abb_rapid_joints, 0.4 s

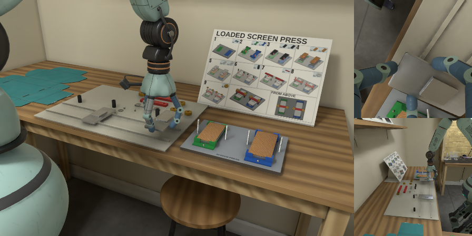R joints 21 29 122 3 25 -23, 355 -147 63, -5 -1 -100, 100 0 -5, 58, tips 0 -32 145, 35 17 146, -35 18 146. Torso joints 289. Base. Camera -289 -496 424, 83 37 -42, 42 -91 3
MoveAbsJ [20.6,28.9,122.3,2.9,24.7,-23.3], vmax, fine, tool0;
g_MoveTo 58.0;
Set_thumb [0.0,-32.3,145.4];
Set_index [35.1,17.2,146.1];
Set_middle [-35.2,18.1,146.2];
Set_torso [289.4];
Set_base [0.0,0.0,0.0];

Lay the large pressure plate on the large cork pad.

MoveAbsJ [22.7,25.8,120.9,2.9,29.2,-25.3], vmax, fine, tool0;
g_MoveTo 43.1;
Set_thumb [0.0,-22.3,142.4];
Set_index [13.1,9.2,139.1];
Set_middle [-13.5,9.5,140.1];
Set_base [0.1,0.0,0.0];
